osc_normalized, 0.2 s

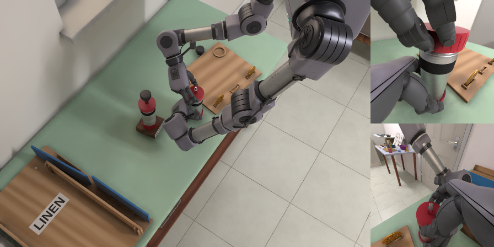R 335 1 152, -49 5 -87, 9 100 0, 56, tips 15 10 125, 24 81 125, 5 81 125, -12 42 56, -28 40 51. L 330 -2 21, -58 -27 -77, -41 91 0, 54, tips 15 -12 125, 23 -79 125, 5 -82 125, -12 -43 56, -28 -40 51. Base. Camera 376 876 1419, 0 -51 -86, -100 1 -1

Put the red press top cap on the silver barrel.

[0.000, 0.000, 0.000, -0.008, 0.009, -0.131, 0.14, 0.000, 0.000, 0.000, 0.000, 0.000, 0.000, 0.000, 0.000, 0.000, 0.000, 0.000, 0.000, 0.000, 0.000, 0.000, 0.006, -0.001, -0.002, 0.001, -0.001, 0.118, 0.19, 0.000, 0.000, 0.000, 0.000, 0.000, 0.000, 0.000, 0.000, 0.000, 0.000, 0.000, 0.000, 0.000, 0.000, 0.000, 0.000, 0.000, 0.000]
